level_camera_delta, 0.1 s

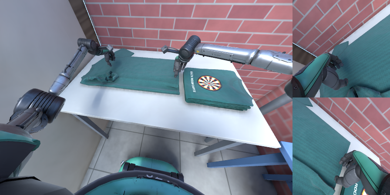R 174 398 491, -2 100 -8, 19 9 98, 41, tips 15 19 124, 21 74 125, 4 75 125, -13 75 121, -28 77 109. L -255 394 618, 3 99 14, -17 14 -98, 42, tips 15 -18 125, 21 -76 126, 4 -75 125, -13 -76 122, -28 -78 109. Base. Head 10 45. Camera 1272, -2 80 60, 100 2 0

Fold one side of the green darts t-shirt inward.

R500500500500500500501t500499500m500500500r500500500l500500500 L493493484497500501508t500504500i500496500m500496500r500496500l500496500 B500500500
